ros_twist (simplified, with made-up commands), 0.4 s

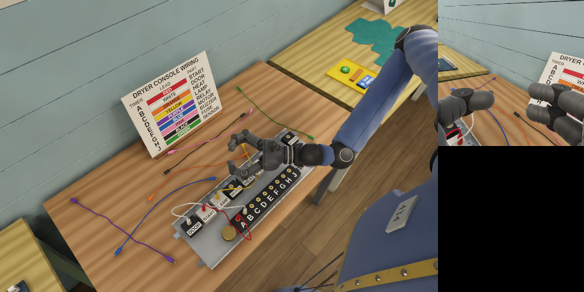R 562 -240 255, 90 42 -10, 43 -90 12, 40, tips 0 -32 159, 15 30 160, -15 31 160. Base. Camera 307 244 1031, 31 -51 -80, -87 -49 -2

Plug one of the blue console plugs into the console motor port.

twist: {linear: {x: 0.063, y: 0.009, z: -0.014}, angular: {x: -1.34, y: -0.27, z: 0.24}}
gripper: {position: 0.040}
thumb: {thumb_x: 0.000, thumb_y: 0.000, thumb_z: 0.000}
index: {index_x: 0.000, index_y: 0.000, index_z: 0.000}
middle: {middle_x: 0.000, middle_y: 0.000, middle_z: 0.000}
cmd_vel: {linear: {x: 0.000, y: 0.000}, angular: {z: 0.000}}
